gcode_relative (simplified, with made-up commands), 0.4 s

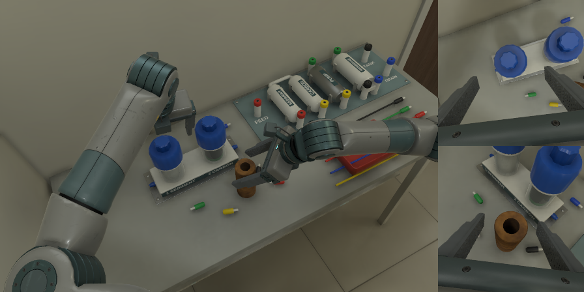R 622 159 118, 46 47 -75, 71 -70 0, 92. L 710 328 254, 33 5 -94, -9 -99 -8, 116. Base. Camera 167 351 893, 57 -16 -80, -39 -92 -9

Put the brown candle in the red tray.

T1 G91 G1 X0.2 Y-0.2 Z-0.6 A0.3 B0.0 C0.0 S52.3
T2 G91 G1 X0.3 Y-0.1 Z0.0 A-0.1 B-0.3 C0.0 S116.2
